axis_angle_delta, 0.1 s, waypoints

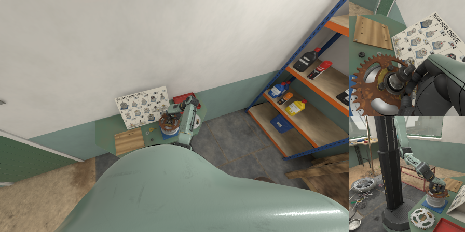R 602 -132 145, 0 0 -100, 53 85 0, 0, tips 22 41 129, 24 68 131, 8 53 79, -14 49 71. Base. Head -14 58. Camera 97 -17 993, 52 -13 -84, -24 -97 0

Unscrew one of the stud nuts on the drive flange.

position: 0.0 0.1 0.0; rotation: -0.04 0.04 1.00 1.2; gripper: 0.0; thumb: 0.1 1.0 -0.4; index: 0.2 -0.9 -0.4; middle: 0.0 0.0 -0.3; ring: 0.0 0.2 -0.3
